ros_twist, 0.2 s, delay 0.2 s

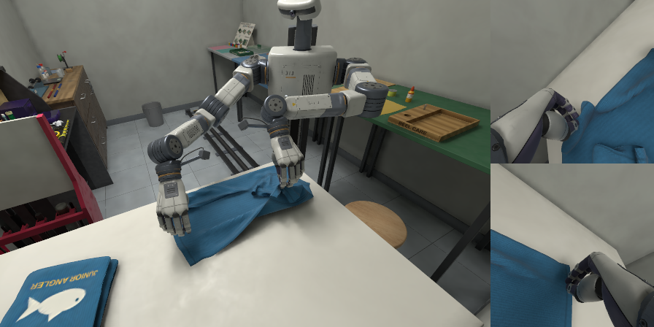R 819 -299 851, 12 6 -99, 91 40 13, 0, tips 14 43 124, 21 53 125, 4 53 125, -13 51 122, -27 53 109. L 653 -45 900, 12 6 -99, -90 -43 -13, 0, tips 15 -43 123, 21 -56 125, 4 -55 124, -12 -51 122, -28 -54 109. Base. Camera 1201 -43 1362, -80 -17 -58, -17 98 -5

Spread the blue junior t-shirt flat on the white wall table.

right_twist: {linear: {x: 0.000, y: 0.000, z: 0.000}, angular: {x: 0.00, y: 0.00, z: 0.00}}
right_gripper: {position: 0.000}
right_thumb: {thumb_x: 0.000, thumb_y: 0.000, thumb_z: 0.000}
right_index: {index_x: 0.000, index_y: 0.000, index_z: 0.000}
right_middle: {middle_x: 0.000, middle_y: 0.000, middle_z: 0.000}
right_ring: {ring_x: 0.000, ring_y: 0.000, ring_z: 0.000}
right_little: {little_x: 0.000, little_y: 0.000, little_z: 0.000}
left_twist: {linear: {x: 0.000, y: 0.000, z: 0.000}, angular: {x: 0.00, y: 0.00, z: 0.00}}
left_gripper: {position: 0.000}
left_thumb: {thumb_x: 0.000, thumb_y: 0.000, thumb_z: 0.000}
left_index: {index_x: 0.000, index_y: 0.000, index_z: 0.000}
left_middle: {middle_x: 0.000, middle_y: 0.000, middle_z: 0.000}
left_ring: {ring_x: 0.000, ring_y: 0.000, ring_z: 0.000}
left_little: {little_x: 0.000, little_y: 0.000, little_z: 0.000}
cmd_vel: {linear: {x: 0.000, y: 0.000}, angular: {z: 0.00}}
